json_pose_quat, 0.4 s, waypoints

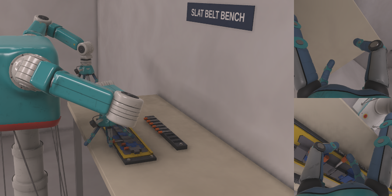R 307 -183 31, 7 -7 -100, 10 99 -6, 28, tips 0 -20 123, 93 0 111, 0 20 123, -95 0 110. L 325 399 106, 1 0 -100, -100 -1 -1, 62, tips 0 37 123, 97 0 108, 0 -38 123, -96 0 108. Base. Camera 8 -1377 586, 34 90 -29, 94 -35 3
{"right": {"position": [0.307, -0.183, 0.031], "rotation": [0.036, 0.048, 0.998, -0.033], "gripper": 0.028, "thumb": [0.000, -0.020, 0.123], "index": [0.093, 0.000, 0.111], "middle": [0.000, 0.020, 0.123], "ring": [-0.095, 0.000, 0.110]}, "left": {"position": [0.325, 0.399, 0.106], "rotation": [0.003, -0.712, 0.702, -0.003], "gripper": 0.062, "thumb": [0.000, 0.037, 0.123], "index": [0.097, 0.000, 0.108], "middle": [0.000, -0.038, 0.123], "ring": [-0.096, 0.000, 0.108]}, "base": [0.000, 0.000, 0.000]}

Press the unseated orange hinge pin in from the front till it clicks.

{"right": {"position": [0.334, -0.183, 0.031], "rotation": [0.036, 0.048, 0.998, -0.034], "gripper": 0.027, "index": [0.096, 0.000, 0.108], "ring": [-0.097, 0.000, 0.109]}, "left": {"thumb": [0.000, 0.038, 0.123], "index": [0.097, 0.000, 0.109], "ring": [-0.097, 0.000, 0.108]}}
